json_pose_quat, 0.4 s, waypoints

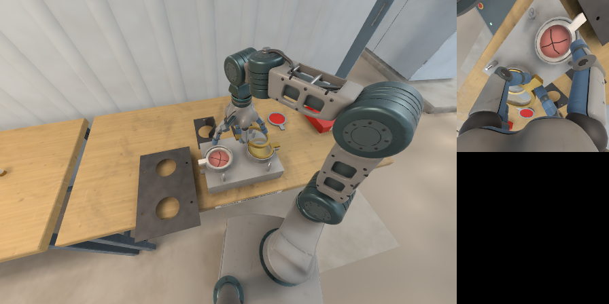R 412 180 213, 1 -3 -100, 93 37 0, 15, tips 0 -17 155, 97 0 156, 0 17 155, -98 0 156. Base. Head 7 55. Camera 11 172 684, 56 7 -82, 13 -99 0
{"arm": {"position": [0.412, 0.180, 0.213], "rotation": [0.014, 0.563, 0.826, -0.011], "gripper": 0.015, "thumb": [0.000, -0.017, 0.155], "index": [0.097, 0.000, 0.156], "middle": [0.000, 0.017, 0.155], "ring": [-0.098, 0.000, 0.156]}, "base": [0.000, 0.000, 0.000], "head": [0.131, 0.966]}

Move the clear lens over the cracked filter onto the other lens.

{"arm": {"position": [0.424, 0.148, 0.213], "rotation": [0.017, 0.564, 0.826, -0.014], "gripper": 0.000, "thumb": [0.000, 0.015, 0.133], "index": [0.098, 0.000, 0.156], "middle": [0.000, -0.029, 0.115], "ring": [-0.099, 0.000, 0.155]}, "head": [0.129, 0.965]}
